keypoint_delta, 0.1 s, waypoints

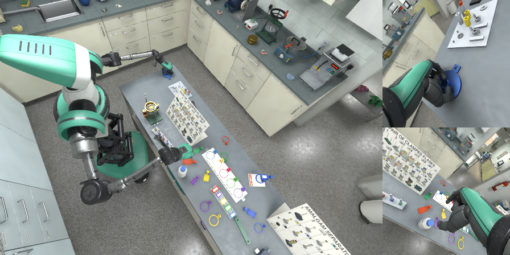R 46 893 299, 0 100 0, 80 0 60, 36, tips 15 12 124, 15 81 125, 7 44 74, -10 40 66, -22 39 59. L -88 1209 1154, 0 100 0, -99 0 15, 10, tips 18 -28 107, 18 -62 108, 6 -44 68, -10 -40 60, -21 -39 54. Base. Camera 1214, 9 88 46, 99 -10 0

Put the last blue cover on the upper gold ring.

R500501502497500495504500502t500499500i501500500m500500499r500500500l500500500 L500480480510500498490500502t499493496i502511494m500500496r500499496l500499498 B500500499
